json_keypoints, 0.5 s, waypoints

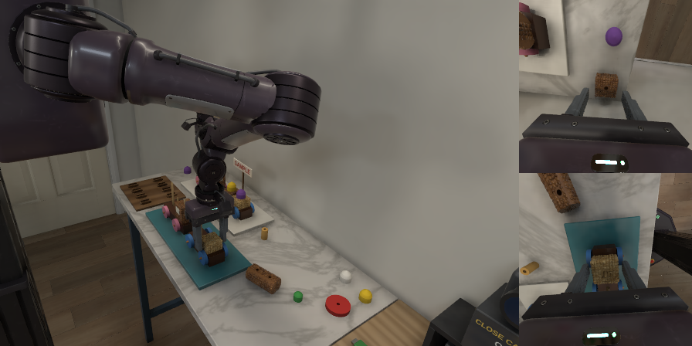R 332 -109 65, 0 0 -100, -100 -1 0, 59. L 589 410 59, 7 0 -100, -4 100 0, 59. Base. Camera 10 -756 604, 53 73 -43, 82 -57 4
{"right": {"points": [332.3, -108.2, 185.2, 371.6, -108.4, 65.2, 293.1, -109.0, 65.2]}, "left": {"points": [580.1, 410.5, 179.0, 587.1, 450.0, 59.2, 590.0, 371.0, 59.4]}, "base": [0.0, 0.0, 0.000]}

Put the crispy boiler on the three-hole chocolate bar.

{"right": {"points": [334.5, -111.1, 221.8, 371.7, -110.5, 101.6, 296.2, -111.7, 102.0]}, "left": {"points": [580.0, 410.6, 178.9, 587.1, 450.3, 59.2, 590.0, 371.2, 59.3]}, "base": [0.0, -0.2, 0.000]}
